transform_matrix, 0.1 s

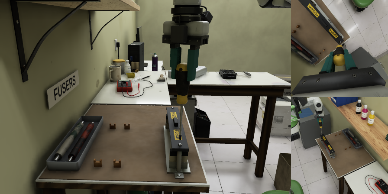R 647 293 271, 0 0 -100, -88 47 0, 31. Base. Camera 698 876 398, 7 -95 -31, -100 -7 0
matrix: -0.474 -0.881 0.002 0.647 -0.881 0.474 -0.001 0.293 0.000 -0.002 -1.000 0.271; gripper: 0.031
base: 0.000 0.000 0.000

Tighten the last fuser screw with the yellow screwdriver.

matrix: -0.472 -0.882 0.002 0.648 -0.882 0.472 -0.002 0.302 0.001 -0.002 -1.000 0.265; gripper: 0.021
